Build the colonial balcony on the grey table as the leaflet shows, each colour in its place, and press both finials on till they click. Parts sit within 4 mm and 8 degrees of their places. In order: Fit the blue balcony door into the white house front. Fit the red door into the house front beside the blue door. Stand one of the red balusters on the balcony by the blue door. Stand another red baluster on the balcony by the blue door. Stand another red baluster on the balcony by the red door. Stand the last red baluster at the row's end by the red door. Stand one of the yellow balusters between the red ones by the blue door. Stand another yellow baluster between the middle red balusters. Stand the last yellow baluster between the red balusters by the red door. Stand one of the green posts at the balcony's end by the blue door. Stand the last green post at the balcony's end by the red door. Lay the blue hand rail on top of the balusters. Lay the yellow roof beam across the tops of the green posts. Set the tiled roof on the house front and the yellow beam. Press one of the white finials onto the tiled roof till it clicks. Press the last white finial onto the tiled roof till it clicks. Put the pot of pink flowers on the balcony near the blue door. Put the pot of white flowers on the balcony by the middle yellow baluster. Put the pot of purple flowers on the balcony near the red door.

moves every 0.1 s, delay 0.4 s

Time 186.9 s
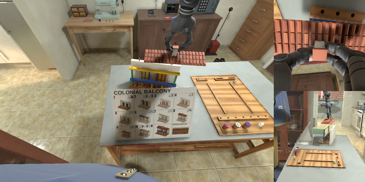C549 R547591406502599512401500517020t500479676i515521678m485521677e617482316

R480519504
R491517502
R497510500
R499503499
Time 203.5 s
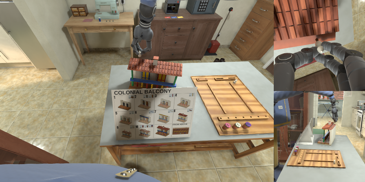C549 R505610428490598519408484535000t500488675i515513678m485500673e593508339

Ri500477489
hold
R499500499
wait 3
R499500499
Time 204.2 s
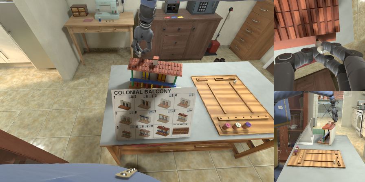C549 R505611428490598519408483535000t500488675i515513678m485500673e593508339

R499502499500500501500
R500504499
R500505500500500501500
R499505500
R499505499
R499505499
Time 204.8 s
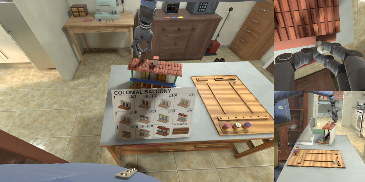C549 R505612428489598519408483535000t500488675i515513678m485500673e594510339

R499505499
R499505499
R499505499
R499504499e498504502
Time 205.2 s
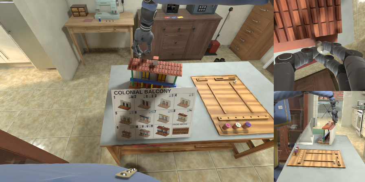C549 R505614428488597519408482535000t500488675i515513678m485500673e595512339

R499502499t500514494e498501501
R499499499e499503501
hold
hold
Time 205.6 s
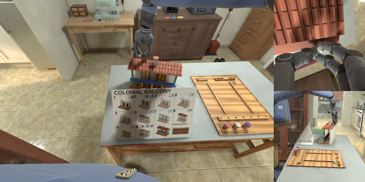C549 R505617428488597519408482535000t500488675i515513678m485500673e595513340

hold
hold
hold
R499502500
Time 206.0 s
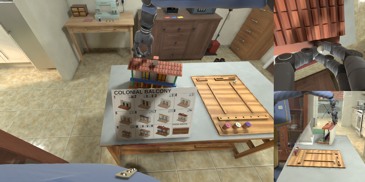C549 R505617428488597519408482535000t500488675i515513678m485500673e595513340

R499504500
R499507499
R499509499
R499510499
R499510499t500517492i500481493
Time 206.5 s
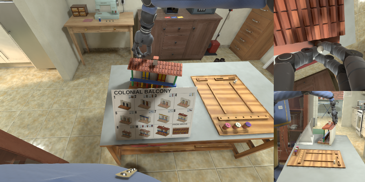C549 R505617428488597519408482535000t500488675i515513678m485500673e595513340

hold
R499509500
R498504500
R498500499
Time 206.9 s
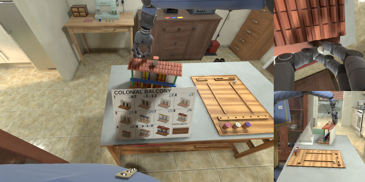C549 R505617429488597519408481535000t500489674i515514678m485500673e595514341

R498497499
R499495499
R499495499500500500500
hold
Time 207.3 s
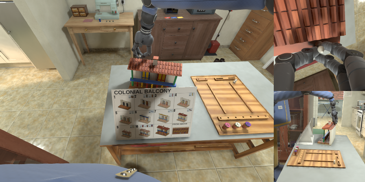C549 R505617429488597519408482535000t500489675i515514678m485500673e595514340

hold
R499498499
hold
hold
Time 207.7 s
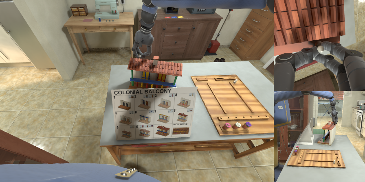C549 R505617428488597519408482535000t500488675i515514679m485500673e595513339

hold
R499499499
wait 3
Rt500513494i500486494m500496498
Rt500504499i500496499m500499500
Rt500498500i500501500m500502500
Rt500497500i500502500m500503500
Rt500496500i500503500m500504500
Rt500496500i500504500m500506501
Rt500490501i500508499m500515503
Rt500493501i500506499m500515503
Ri500503499m500512503
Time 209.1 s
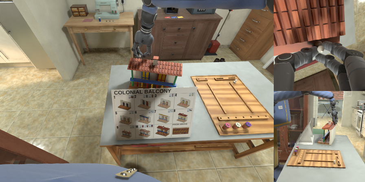C549 R505617428488597519408482535001t500486675i515516679m485502674e595513340

Rm500507502
R499496499t500499500m500504501
R499486500
R500475500
